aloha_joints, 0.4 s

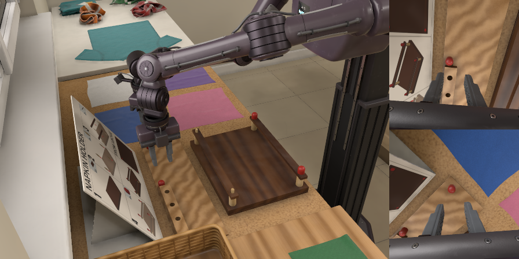R joints 35 -5 -11 65 13 -100 39, 614 -141 113, -1 0 -100, -64 -77 1, 34. L joints 86 -4 -120 35 -69 22 46, 619 61 112, -1 0 -100, -100 -3 1, 34. Torso joints 795. Base. Camera 763 900 814, -23 -78 -58, -95 32 -5
[1.501, -0.073, -2.098, 0.610, -1.197, 0.380, 0.804, 0.31, 0.611, -0.082, -0.186, 1.133, 0.220, -1.754, 0.676, 0.31, 0.795, 0.000, 0.000, 0.000]

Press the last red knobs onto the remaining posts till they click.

[1.455, -0.210, -2.250, 0.365, -1.179, 0.555, 0.730, 0.28, 0.644, -0.087, -0.174, 1.078, 0.215, -1.726, 0.672, 0.31, 0.795, 0.000, 0.000, 0.000]
